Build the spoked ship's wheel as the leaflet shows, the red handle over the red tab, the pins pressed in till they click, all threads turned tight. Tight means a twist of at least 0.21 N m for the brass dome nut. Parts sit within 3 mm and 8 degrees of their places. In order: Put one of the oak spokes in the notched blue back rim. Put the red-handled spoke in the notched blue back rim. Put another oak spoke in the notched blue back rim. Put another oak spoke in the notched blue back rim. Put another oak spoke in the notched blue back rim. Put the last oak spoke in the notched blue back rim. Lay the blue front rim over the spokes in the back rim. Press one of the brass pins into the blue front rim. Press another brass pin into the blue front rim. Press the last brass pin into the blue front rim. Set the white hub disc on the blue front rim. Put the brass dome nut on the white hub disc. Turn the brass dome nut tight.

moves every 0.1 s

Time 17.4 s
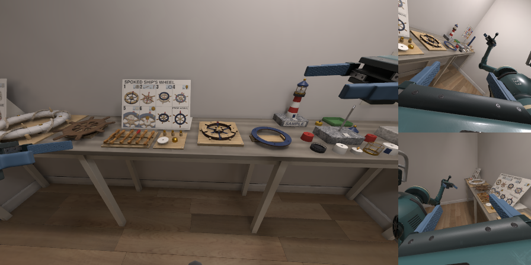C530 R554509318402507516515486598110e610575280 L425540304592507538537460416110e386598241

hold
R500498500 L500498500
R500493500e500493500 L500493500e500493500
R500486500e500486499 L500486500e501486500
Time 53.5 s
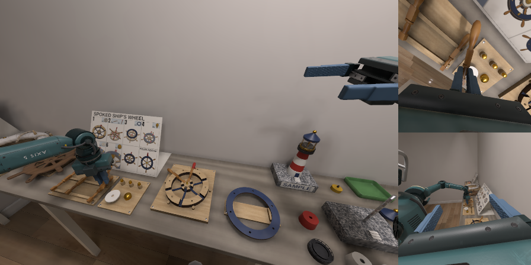C530 R556510315402507518517486598110e612576276 L402615343500600501596500529010e376545274

L530500501500481499500
L530500501500481500500
L530500501500481500500e509497513
L530500502500481500500
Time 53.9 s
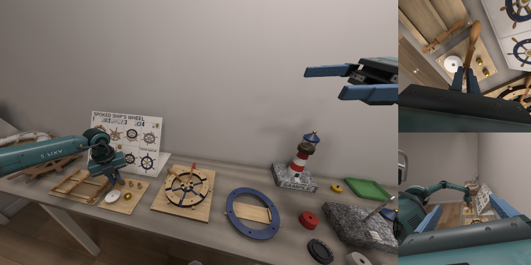C531 R558511318402507516515486598110e615577281 L417616345500600501583500556010e382546279

L530500501500481500500
L529501500500481500500
L530501501500481499500
L530500501500481499500
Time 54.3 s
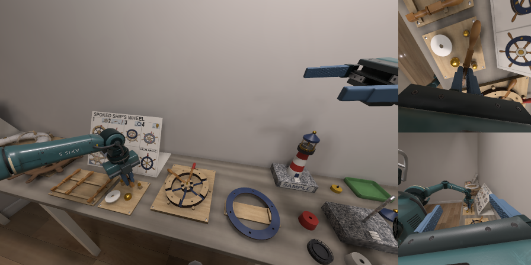C531 R558511318402507516515486598110e614577281 L430616346500600501564499577010e387546285

L530500501500481500500
L529500502500481500500
L530500502500481500500e515498515
L530500501500481500500e516497515
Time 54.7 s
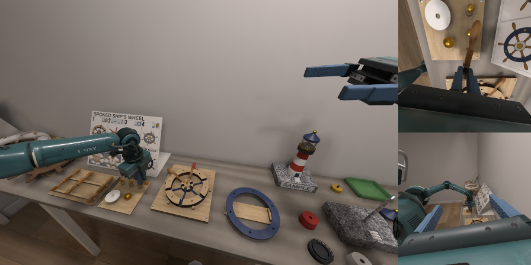C531 R558511319402507516515486598110e615577281 L441616346500600501543499590010e393546291

L530500501500481500500
L530500501500481500500
L529500501500481500500
L529500501500481500500
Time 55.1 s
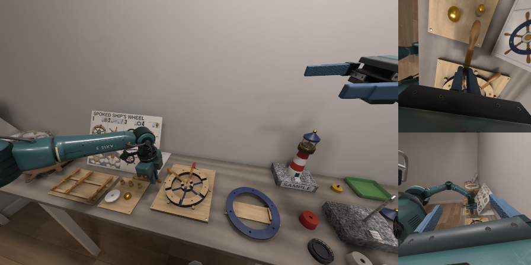C530 R556510315402507518517486598110e612576276 L453615345499600501514499599010e398544296

L530501501500482500500
L530502501500481500500
L529503501501481500500
L529506501501482500500
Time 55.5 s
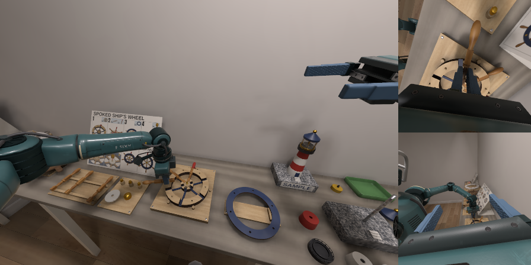C530 R556510315402507518517486598110e612576276 L466616345499600501486499599010e406545301

L527509501500483500500
L520514501500487499500
L512516501500493499500
L505513500500497500500
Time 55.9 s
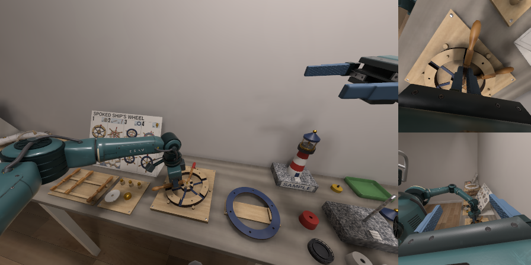C530 R556510315402507518517486598110e612576276 L474622346499600501471499596010e414549304

L501507500
hold
hold
L500500500
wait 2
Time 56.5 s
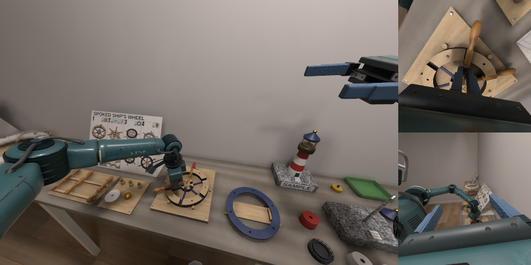C530 R556510315402507518517486598110e612576276 L474623346499600501470499595010e414550304

hold
L501501499
L501502499
L500503499
L499504500
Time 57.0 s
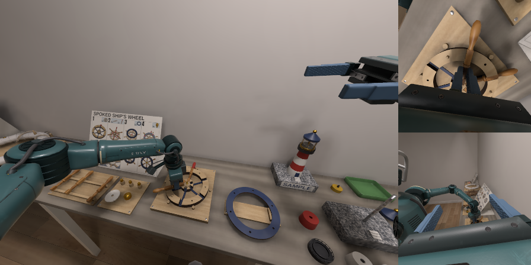C530 R556510315402507518517486598110e612576276 L474624345499600501470499595010e415550304

L500505500
L500506500
L500507500
L500506500
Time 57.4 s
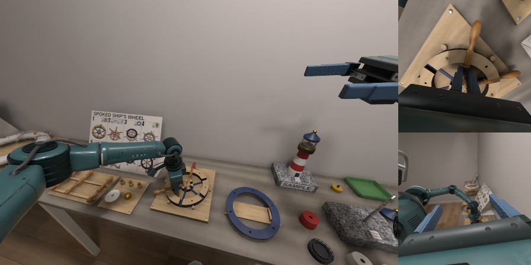C530 R556510315402507518517486598110e612576276 L474627345499600501470499595010e415552304

L500505500
L500503500
hold
hold
L500502500500500500510
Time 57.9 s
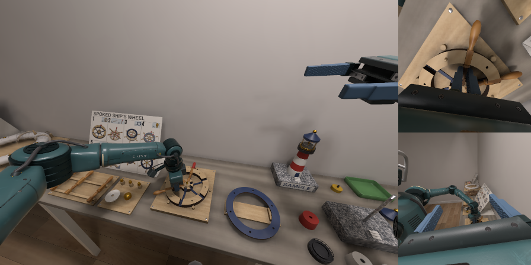C530 R556510315402507518517486598110e612576277 L474627346499600501470499595010e415552304

hold
hold
hold
L500495500
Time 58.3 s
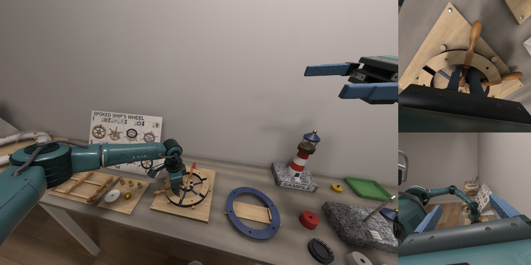C530 R556510315402507518517486598110e612576276 L474628345499600501470499595020e415552304

L500488500
L497480501500499500500
L491474502500498500500
L481475504500495500503e484483494
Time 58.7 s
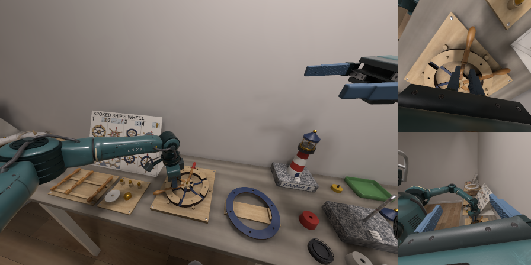C530 R556510315402507518517486598110e612576276 L471619346499600501468499595020e413548304

L468482507499491500500
L457490509499488500500
L451495509500487500500
L449498507500486500500
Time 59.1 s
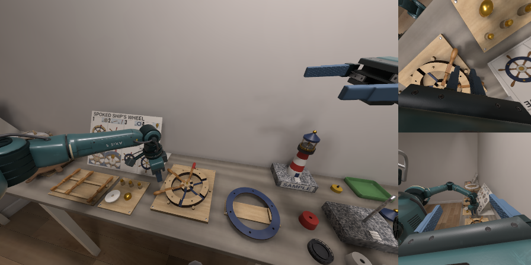C531 R558511318402507516515486598110e615577281 L454616351499600500450499587023e405546300

L447499504500486500500
L447500502500486500500
L447500500500486500500
L447500499500486500500
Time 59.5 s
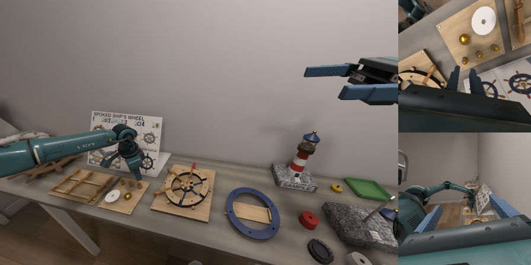C531 R558511319402507516515486598110e615577281 L431615352500600500433500574023e393546291

L447500499500486500500
L447499499500486500500
L447499498500486500500
L447500498500486501500e486497484
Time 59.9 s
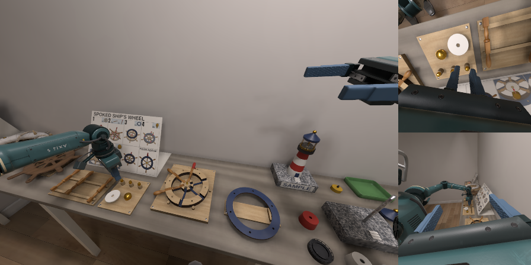C531 R558511318402507516515486598110e615577281 L408615351500600500419500559023e384546282

L447500498500487501500
L447499498500487500500
L447500497500486500500
L447501497500486500500
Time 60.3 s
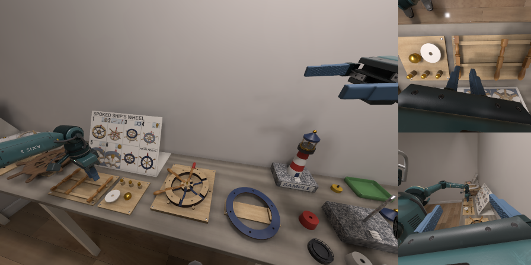C530 R556510315402507518517486598110e612576276 L386614349500600500411500545023e377545276

L448501497500487500500
L451502497500487500500
L456506497500489500500
L467511498500492501500
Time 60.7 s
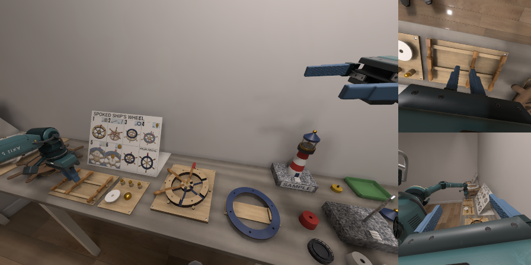C530 R556510315402507518517486598110e612576276 L363616347501600500403501526023e376547275

L479515499500494501500
L490514500
L496510500
L500505500
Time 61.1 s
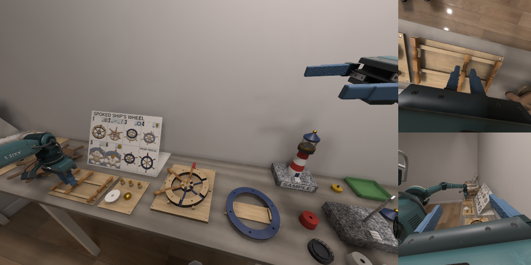C530 R556510315402507518517486598110e612576276 L359621347500600500403500522023e378550276

hold
hold
hold
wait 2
L499504500
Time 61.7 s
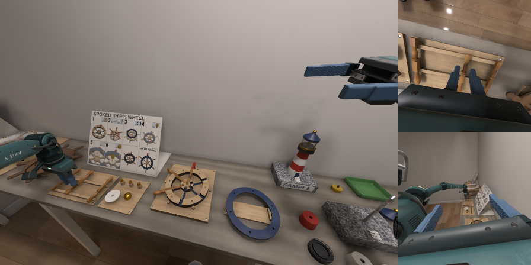C530 R556510315402507518517486598110e612576276 L360621347500600500403500522023e378550276

L498509499501500500500
L499513499
L499513499
L500512500
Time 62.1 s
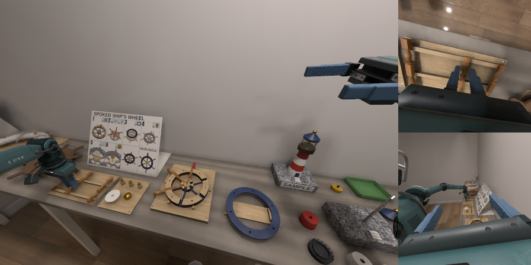C530 R556510315402507518517486598110e612576276 L359626347500600501403500522023e378552276

L500510500
L500506500
hold
hold
L500500500500500500477
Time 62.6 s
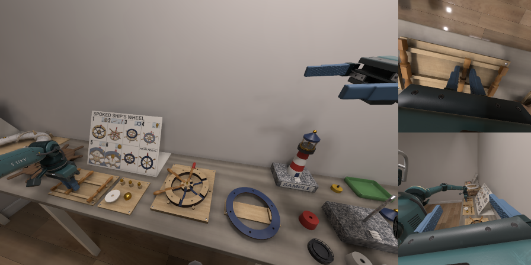C530 R556510315402507518517486598110e612576276 L359629347500600501403500522023e379553277

hold
hold
hold
hold
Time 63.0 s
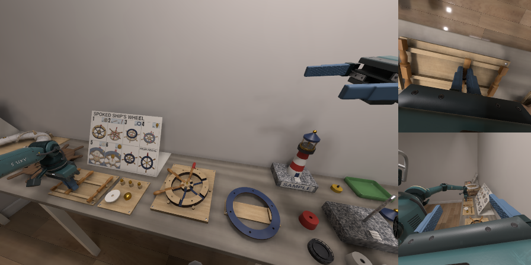C530 R556510315402507518517486598110e612576276 L359629347500600501403500522010e379553277

hold
L500491500
L502483500
L507475499500505500500
